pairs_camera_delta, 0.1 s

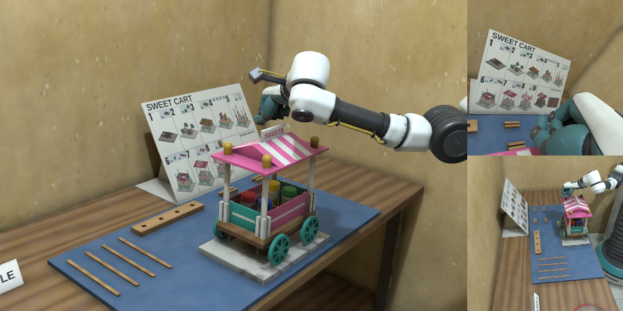R 73 -63 1175, -22 82 53, -19 -57 80, 0, tips 35 65 102, 21 42 64, 5 40 66, -10 37 61, -22 37 54. Base. Camera 617, 3 -94 -34

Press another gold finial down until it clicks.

position x=-23 y=-4 z=-36 rotation rx=+0.2 ry=-6.4 rz=-2.4 thumb thumb_x=+0 thumb_y=+0 thumb_z=+0 index index_x=+0 index_y=-1 index_z=+1 middle middle_x=+0 middle_y=+0 middle_z=-1 ring ring_x=+0 ring_y=+1 ring_z=-2 little little_x=+0 little_y=+1 little_z=+0 | base forward=+0 left=+0 turn_left=+0.0
